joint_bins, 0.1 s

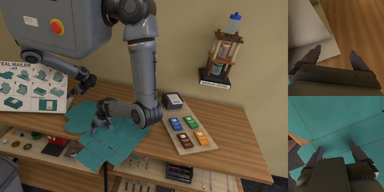R joints -16 20 -54 90 -2 -50 -9, 160 -27 20, 11 23 -97, 92 -40 1, 90. L joints 16 20 -57 64 -22 -95 -28, 341 294 49, -6 71 -70, 99 -7 -16, 94. Torso joints 680. Base. Camera -538 -465 836, 79 22 -57, 34 -94 10

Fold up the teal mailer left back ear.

128 128 128 128 128 128 128 244 128 128 128 128 128 128 128 255 128 128 128 128
